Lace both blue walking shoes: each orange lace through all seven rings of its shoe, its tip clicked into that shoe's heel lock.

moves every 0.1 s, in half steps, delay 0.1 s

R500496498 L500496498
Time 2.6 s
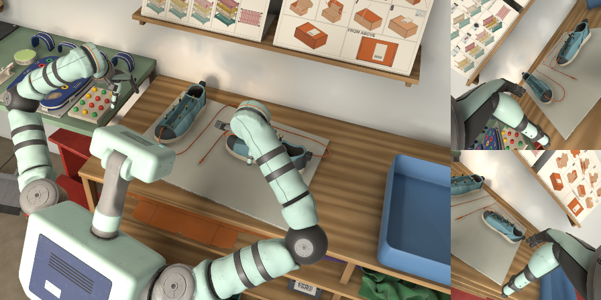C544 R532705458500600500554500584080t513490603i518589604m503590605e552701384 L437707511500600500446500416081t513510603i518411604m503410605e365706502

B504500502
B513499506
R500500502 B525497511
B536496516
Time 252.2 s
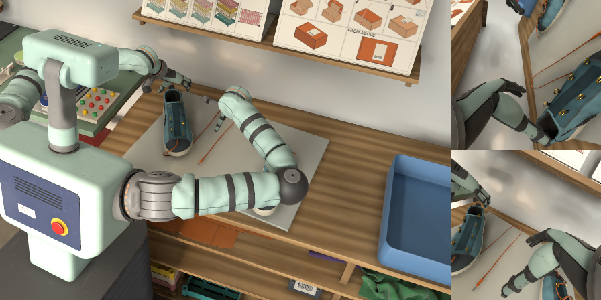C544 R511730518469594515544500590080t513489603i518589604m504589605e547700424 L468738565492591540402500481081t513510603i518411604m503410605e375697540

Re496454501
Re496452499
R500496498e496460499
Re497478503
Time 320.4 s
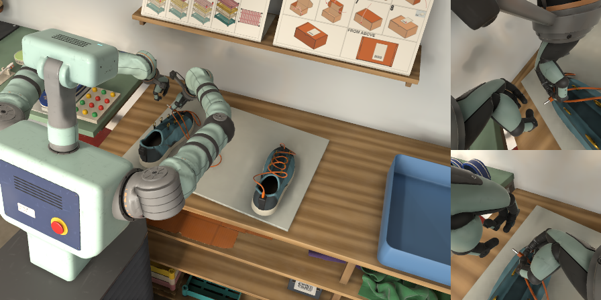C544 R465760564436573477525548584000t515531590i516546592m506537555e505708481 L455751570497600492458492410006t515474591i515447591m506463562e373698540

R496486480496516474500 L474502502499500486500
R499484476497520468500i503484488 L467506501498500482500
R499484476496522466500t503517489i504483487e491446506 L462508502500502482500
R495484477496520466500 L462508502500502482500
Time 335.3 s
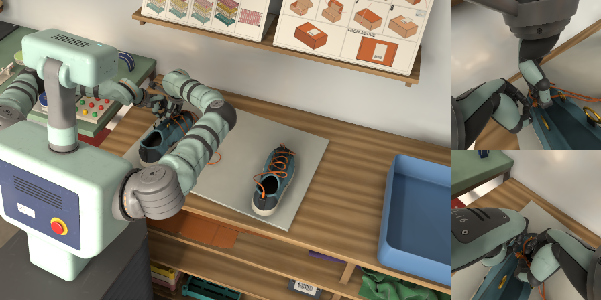C544 R464763556466592479540534585006t515526591i515553592m505536562e506698481 L459763559535593492456509411000t512465590i516459591m506462552e359716538

R505494495 L490496502t503499499i501500499m500501503
R507492496 L490496502m500501504
R511490495 L490496502m500501504
R513488495 L492496502
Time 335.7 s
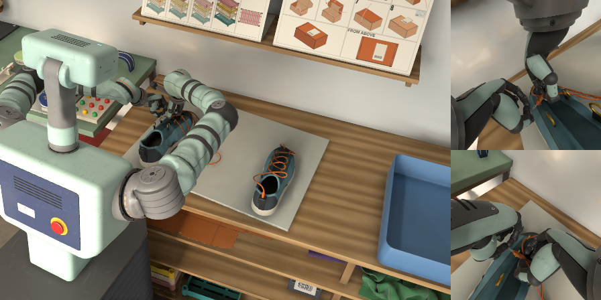C544 R466763556466592479540534585006t515526591i515552592m505536562e507697481 L457763560535593492456509411000t513466590i517457591m506463554e357715538

R515486495 L494498501
R513486495
R507490494 L498496498
hold
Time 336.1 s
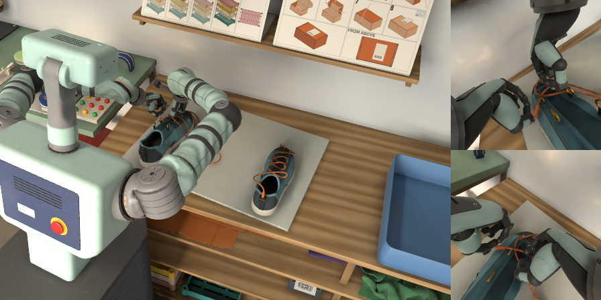C544 R469760555466592479540534585006t515526591i515552592m505536562e509696480 L456763561535593492456509411000t513466590i517457591m506464557e356715538

R502496498 Lt501499499
hold
Li500501500
hold
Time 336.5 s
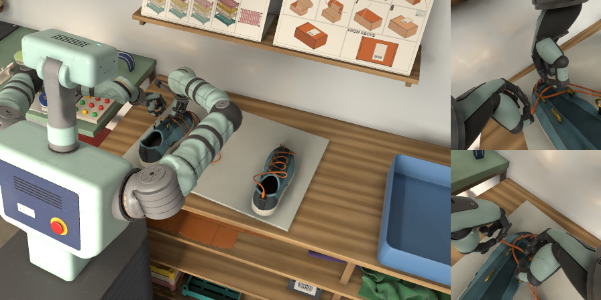C544 R469760555466592479540534585006t515526591i515552592m505536562e510696479 L456763561535593492456509411000t513466589i517457591m506464557e356715538

hold
Li500501499
hold
hold
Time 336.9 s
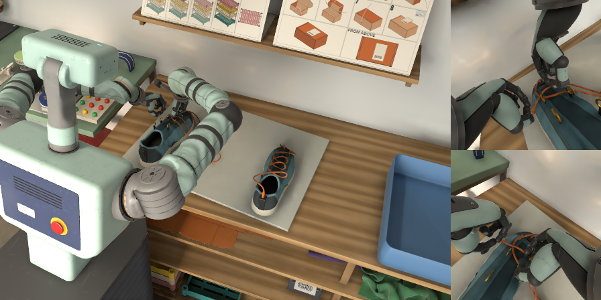C544 R469760555466592479540534585006t515526591i515552592m505536562e510696479 L456763561535593492456509411000t513466589i517457591m506464557e356715538

R516496490500502500500 L498494498t501499500i500500499m500500501
R533498482500504502500 L494490499t501503501i500496501m500500503
R541506481503510505500 L494488499t501508501i499491501m499500505
R545514482506518507500 L494488501t501508501i499490501m499500505
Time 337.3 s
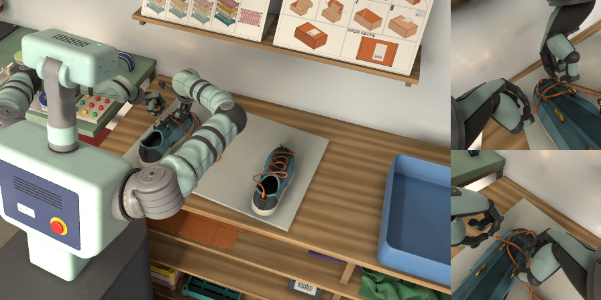C544 R474760553465592481542534584006t515526591i515552592m505536562e513696478 L455762562535593492456509411000t514468590i517455591m506464558e355714538

R542518485506520507500 L494490501
R532520489504518507500 L494490501i499497500
R517518492503512505500 L494488501i499499500
R503516493502506502500 L494490499i499500500
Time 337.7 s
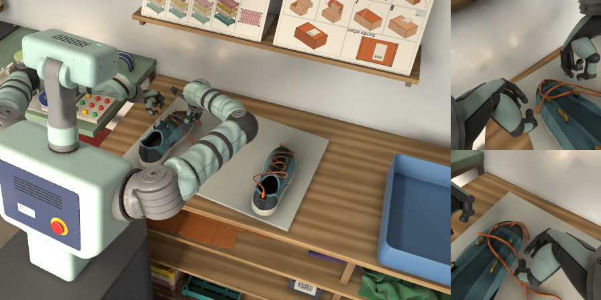C544 R481765551458590489551534579006t515526591i515552592m505536562e520698472 L454761562535593492456509411006t515474591i516447592m505464563e354713538

R495514495
R491512496 L498496498t500499500i499501500
R491510498 L500496498
R493508497 Li500501500
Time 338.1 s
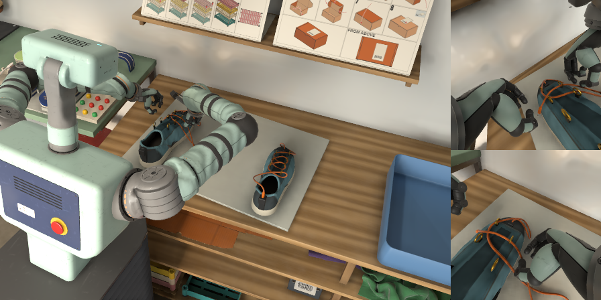C544 R480769551457590490552533578006t515526591i515552592m505536562e520700472 L453760563535593492456509410006t515474591i515447592m505464563e353712538

R495504497
R497500497
L500496498
hold
hold
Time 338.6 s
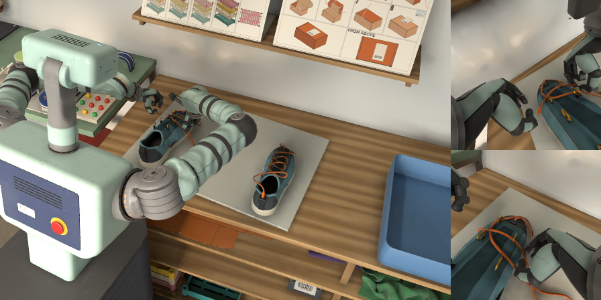C544 R479770551457590490552533579006t515526591i515552592m505536562e520701473 L453760563535593492456509411005t515474591i515447592m505464563e353712538

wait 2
R500498498
hold
R498496498
hold
R500496498
Rt500502500i501497500
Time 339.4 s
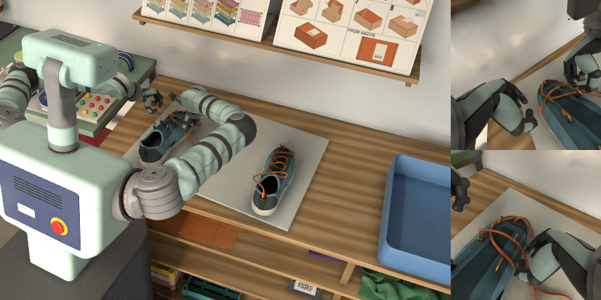C544 R479770551457590490552533579006t515526591i515552592m505536562e519701473 L453760563535593492456509411005t515474591i515447592m505464563e353712538

Rt500505500i501495500
Ri501494500
Ri500494500
Rt500503499i500495499
Ri501495499
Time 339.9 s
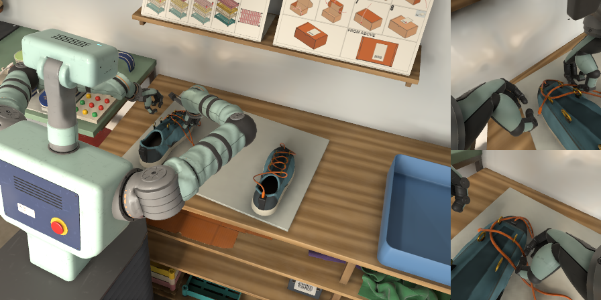C544 R479770551457590490552533579000t515530591i516547592m505537562e519701473 L453760563535593492456509411005t515474591i515447592m505464563e353712538

Rt500504499i501495498
Rt500504500i501495499
Rt500500499i500499499
Rt500503498i500496498m500500499
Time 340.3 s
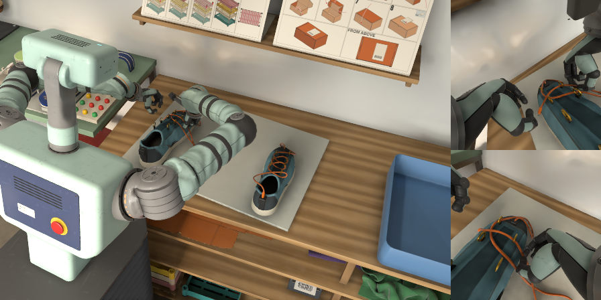C544 R479770551457590490552533579000t515532592i516544593m505537562e519701473 L453760563535593492456509411005t515474591i515447592m505464563e353712538

Rt500504497i500495497m500500497
hold
Rm500500497
Ri501496498m500500497
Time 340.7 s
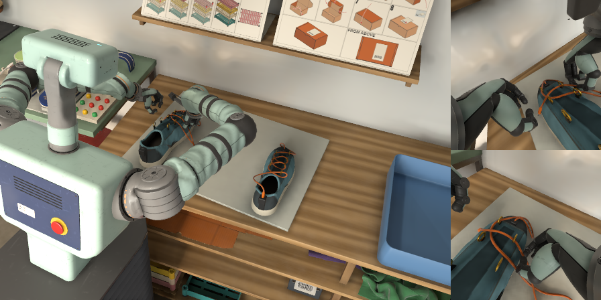C544 R479770551457590490552533579000t515531591i516543592m505537560e519701473 L453760563535593492456509411005t515474591i515447592m505464563e353712538

hold
R502496498m500500498
R509496494m500500498
R514496491
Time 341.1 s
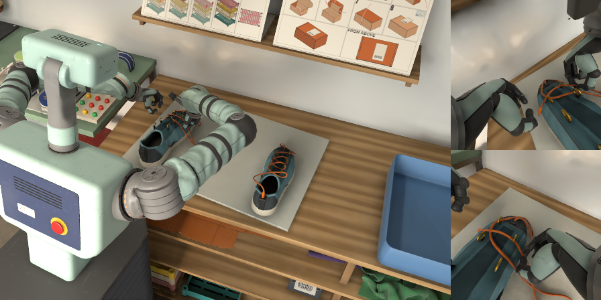C544 R480770551457590490552533579000t515531591i516543592m505537557e520701473 L453760563535593492456509411005t515474591i515447592m505464563e353712538

R516496490
R519496492500498500500
R521498491500494500500
R521498491500490500500
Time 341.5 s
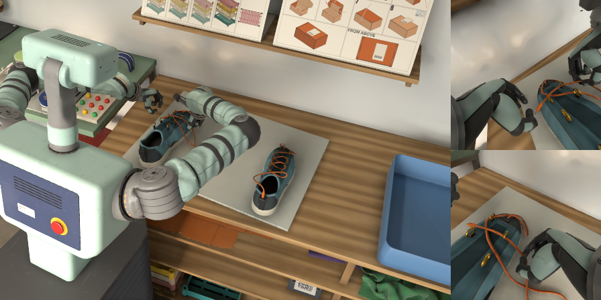C544 R484770549458590490551533579000t515531591i516543592m505537556e522701471 L453760563535593492456509411005t515474591i515447592m505464563e353712538

R521498491500488500500
R523498491500486500500
R522498489500486500500
R521498491500486500500
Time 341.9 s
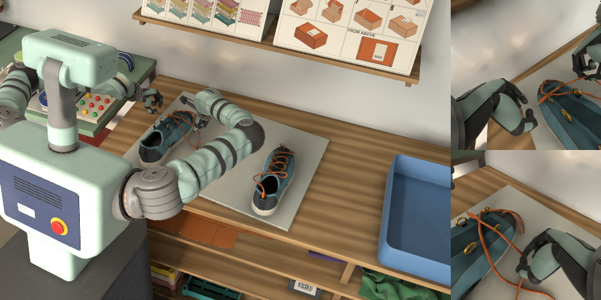C544 R489770548459590486543533584000t515531591i516543592m505537556e525702468 L453760563535593492456509411005t515474591i515447592m505464563e353712538

R519496492500486500500
R517498492500488500500
R511498493
hold
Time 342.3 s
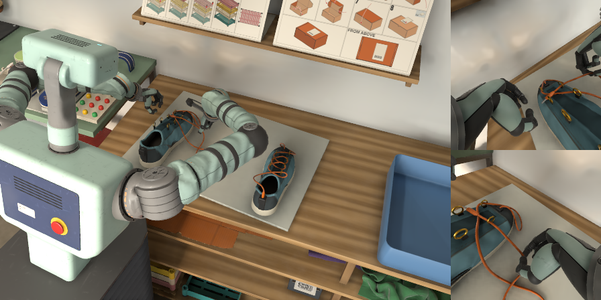C544 R493770546460590482535533587000t515531591i516543592m505537556e527703466 L453760563535593492456509411005t515474591i515447592m505464563e353712538

hold
hold
hold
L508502500494500510500
L519508502486500518500
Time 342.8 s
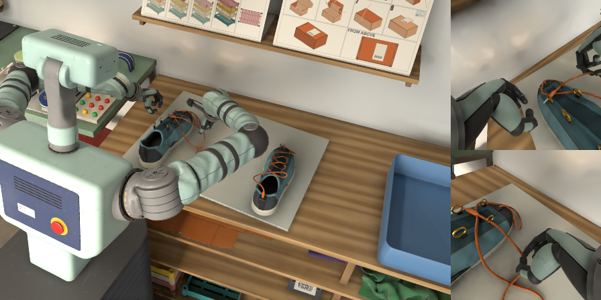C544 R493770546460590482535533587000t515531591i516543592m505537556e527703465 L453760563535593492456509411005t515474591i515447592m505464563e353712538

L521508503482500520500
L521508503482500522500
L519506502486502520500
L515504501489502515500
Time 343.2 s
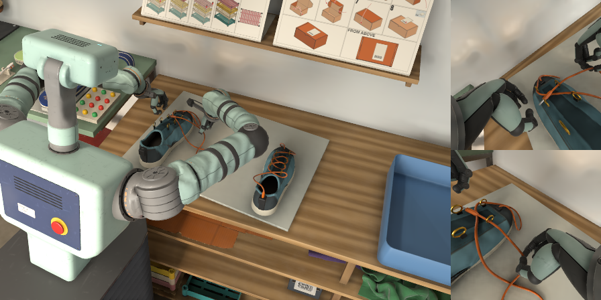C544 R493770546460590482536533587000t515531591i516543592m505537556e527703465 L457763563520596480456491411005t515474591i515447592m505464563e364709540

L508500500494500508500
hold
hold
L498498498500500500500
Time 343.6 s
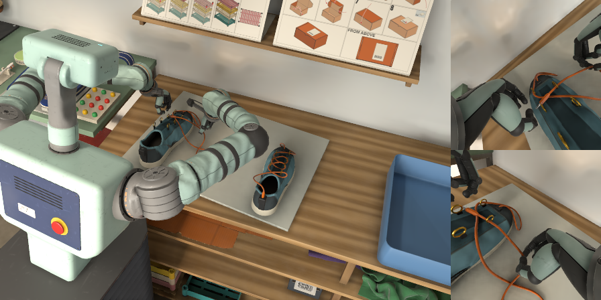C544 R493770546460590482535533587000t515531591i516543592m505537556e527703465 L459764564513596475456483412005t515474591i515447592m505464563e369708540

hold
hold
L500496498
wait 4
L498496498
hold
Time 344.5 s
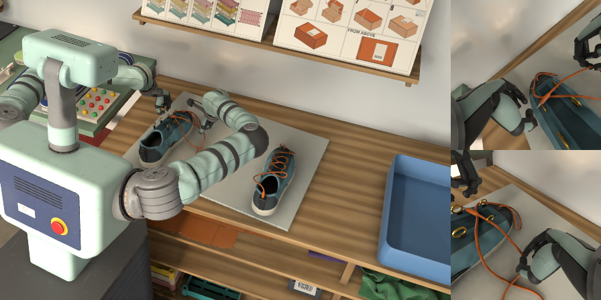C544 R493770546460590482536533587000t515531591i516543592m505537556e527703465 L459764564513596475456483412005t515474591i515447592m505464563e369708540

hold
hold
L501498494492496490500e496504499
L502502491485490479500
L504504491484490473500
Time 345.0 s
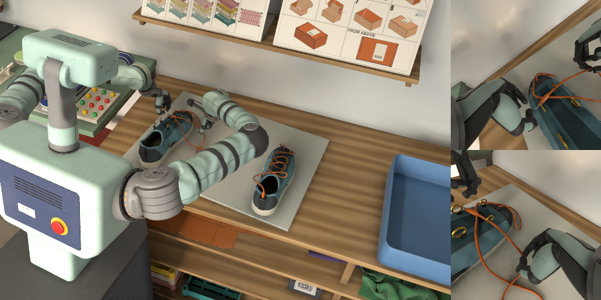C544 R493770546460590482536533587000t515531591i516543592m505537556e527703465 L459764563519594471458481411005t515474591i515447592m505464563e368708540

L505506493484490473500
L503506493488492482500
L503506493492496492500
L505502493497498495500
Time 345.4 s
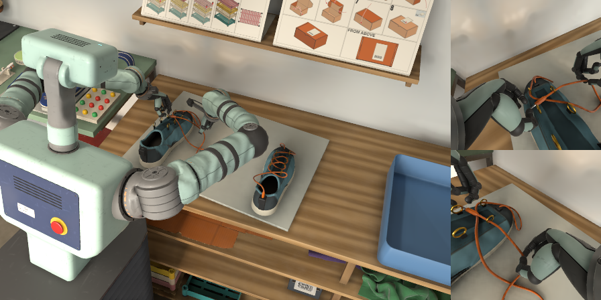C544 R493770546460590482536533587000t515531591i516543592m505537556e527703465 L461766562535586463460478411005t515474591i515447592m505464563e364713539

L503500493500500498500
L501500496
hold
hold
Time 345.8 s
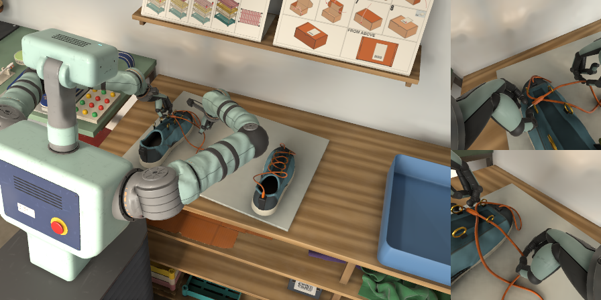C544 R493770546460590482536533587000t515531591i516543592m505537556e527703465 L462766561536585462460478411005t515474591i515447592m505464563e364714539

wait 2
Lt500496500i500505500
hold
Li501505500
Lt500497500i501505500
Lt500497500i501505500
